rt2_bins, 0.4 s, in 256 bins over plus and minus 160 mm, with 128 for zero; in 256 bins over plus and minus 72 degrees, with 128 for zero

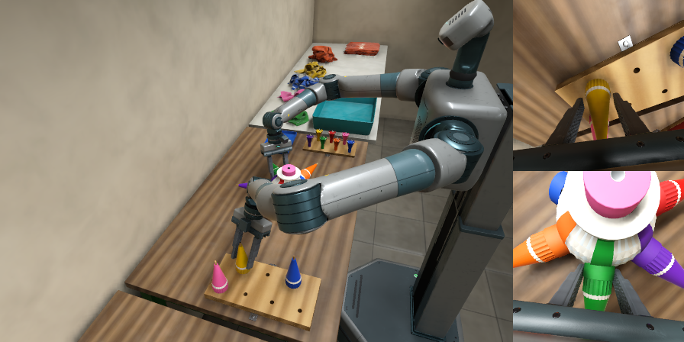R 616 -70 66, -16 20 -97, 79 62 0, 55. L 605 405 68, 15 40 -91, -94 35 0, 58. Base. Camera 285 1012 930, 31 -75 -59, -94 -34 -5

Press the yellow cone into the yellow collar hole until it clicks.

0 128 128 128 128 128 128 157 127 128 128 128 128 128 150 128 128 128
